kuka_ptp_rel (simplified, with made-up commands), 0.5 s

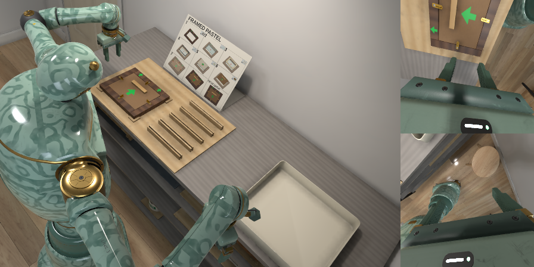R joints 95 85 -67 113 155 -142 85, 362 -438 281, 0 1 -100, 1 -100 -1, 110. L joints 105 107 -91 120 131 -119 167, 283 515 191, 0 0 -100, -91 -40 0, 50. Torso joints 345. Base. Camera 85 -730 1162, 33 56 -76, 92 -36 13

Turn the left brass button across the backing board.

END
